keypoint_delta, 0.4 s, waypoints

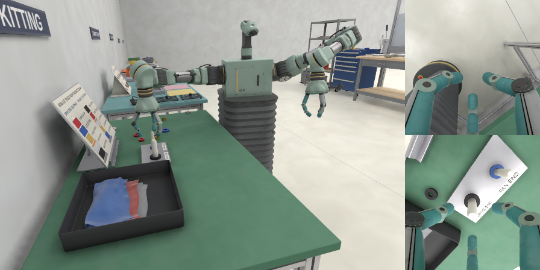R -232 347 951, 0 100 0, 93 -1 37, 69, tips 0 -42 147, 37 21 147, -37 21 146. L 501 341 1072, 1 99 -17, 6 -17 -98, 38, tips 0 27 146, 23 -13 146, -23 -13 146. Base. Camera 481, -2 37 93, 100 5 0

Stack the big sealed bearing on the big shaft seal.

R440491643499500502502500493t500500500i500500500m501500501 L500500500499500505500499496t500501500i500500500m500500500 B500500500
